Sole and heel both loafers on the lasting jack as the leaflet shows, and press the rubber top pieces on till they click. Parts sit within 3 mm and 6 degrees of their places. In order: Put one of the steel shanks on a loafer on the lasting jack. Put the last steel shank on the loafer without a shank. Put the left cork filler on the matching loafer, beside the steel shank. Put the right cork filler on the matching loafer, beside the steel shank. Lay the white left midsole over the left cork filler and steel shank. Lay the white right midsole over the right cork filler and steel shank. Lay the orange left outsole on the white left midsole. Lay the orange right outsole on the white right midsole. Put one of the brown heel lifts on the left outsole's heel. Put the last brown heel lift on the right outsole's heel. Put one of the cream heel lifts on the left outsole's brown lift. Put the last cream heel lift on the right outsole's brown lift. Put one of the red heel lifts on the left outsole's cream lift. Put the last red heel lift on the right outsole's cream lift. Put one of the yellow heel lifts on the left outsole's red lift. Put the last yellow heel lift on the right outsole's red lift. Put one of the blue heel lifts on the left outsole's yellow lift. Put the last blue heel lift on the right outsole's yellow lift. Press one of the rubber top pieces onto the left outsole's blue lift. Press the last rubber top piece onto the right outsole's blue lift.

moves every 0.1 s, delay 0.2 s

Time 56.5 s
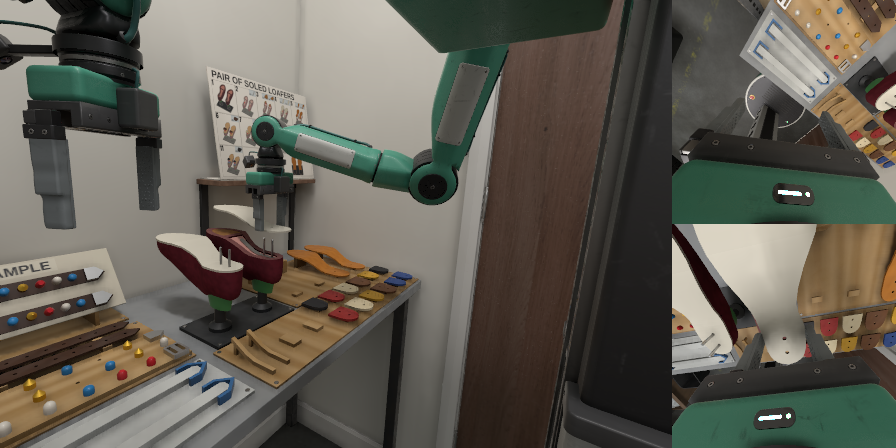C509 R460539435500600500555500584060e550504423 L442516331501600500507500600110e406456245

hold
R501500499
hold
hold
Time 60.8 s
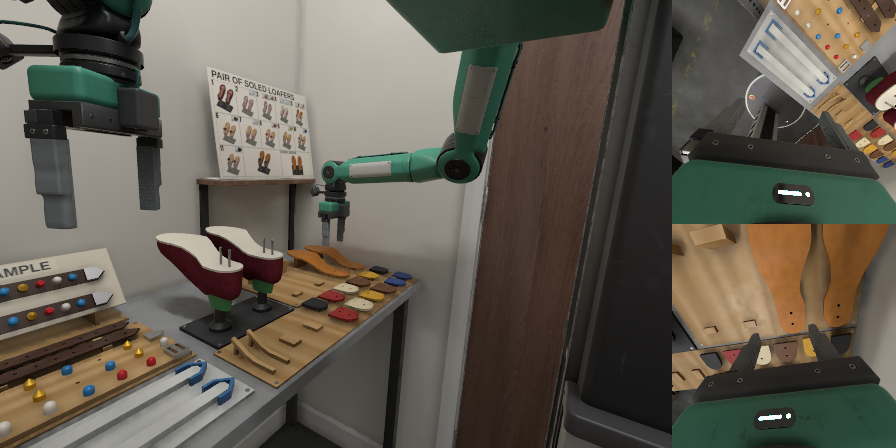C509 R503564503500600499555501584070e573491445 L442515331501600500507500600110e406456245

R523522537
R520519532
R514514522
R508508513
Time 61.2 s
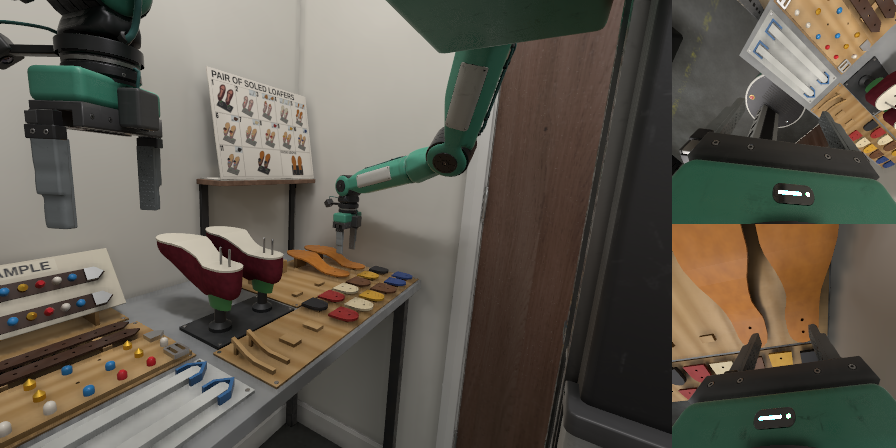C509 R514574519500600499555501584070e567487450 L442515331500600500507500600110e406456245

R503504506
R502501501
hold
hold
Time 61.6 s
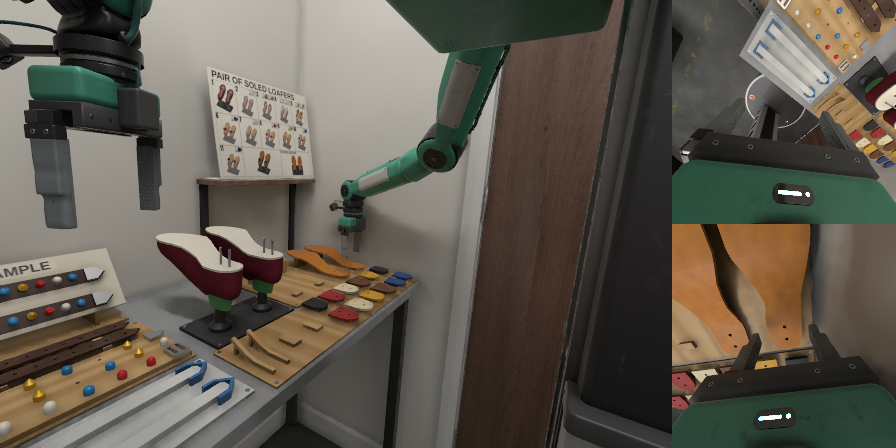C509 R516576523500600500555501584070e564486452 L442515331501600500507500600110e406456245

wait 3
R499500499
hold
R500500499
hold
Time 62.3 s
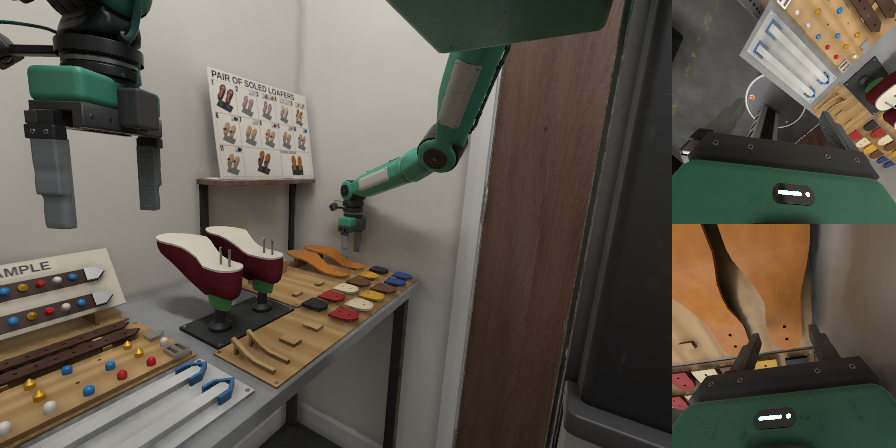C509 R515576523500600500555500584070e564486452 L442515331501600500507500600110e406456245

hold
R501513499
R501524499
R500524499
R500517500
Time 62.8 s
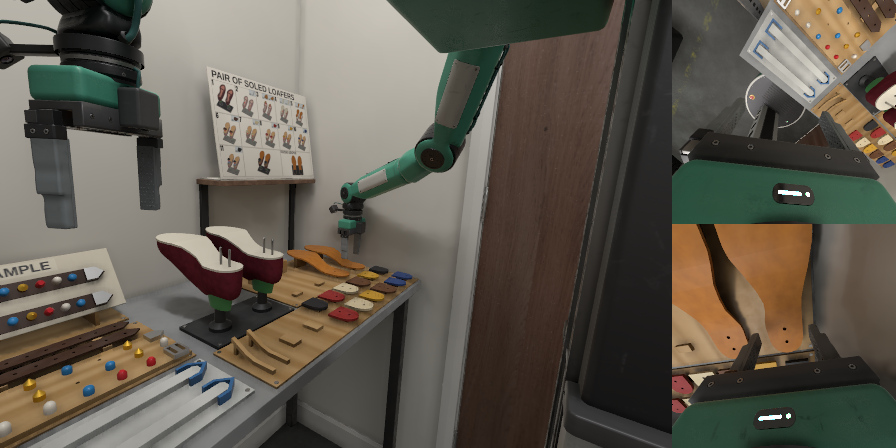C509 R516581522500600500555501584070e560486452 L442515331500600500507500600110e406456245

R501510499
R501503499
hold
R501500499500501500480
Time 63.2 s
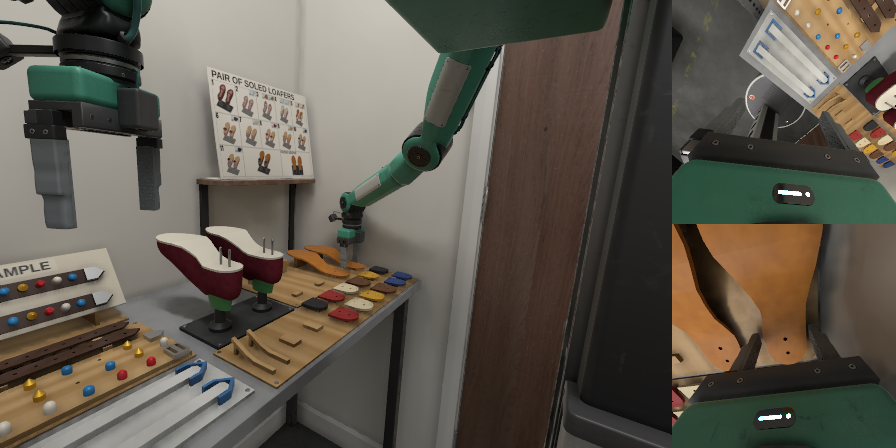C509 R515586523500600500555500584070e555485452 L442515331501600500507500600110e406456245

hold
hold
hold
hold
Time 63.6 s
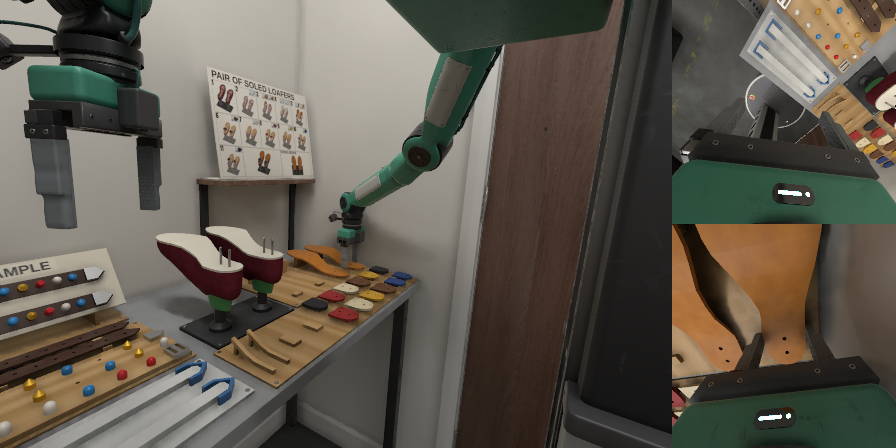C509 R515586523500600500555500583061e555485452 L442515331501600500507500600110e406456245

hold
R499487498
R497474494
R491469483
R484470470
R480471464
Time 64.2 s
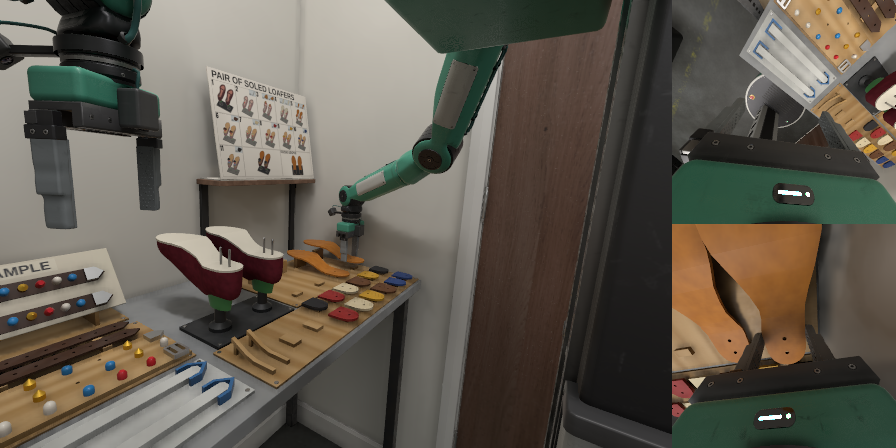C509 R513577519500600500555500583061e564487450 L442515331501600500507500600110e406456245

R477473462
R477474462
R477474462
R477474461
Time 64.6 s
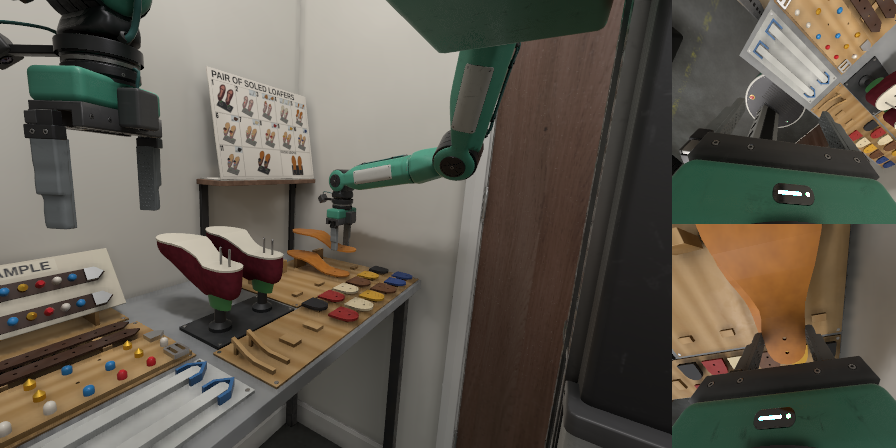C509 R503564503500600500555500583061e573491445 L442516331501600500507500600110e406456245

R477473460
R477473461
R477473461
R477474461
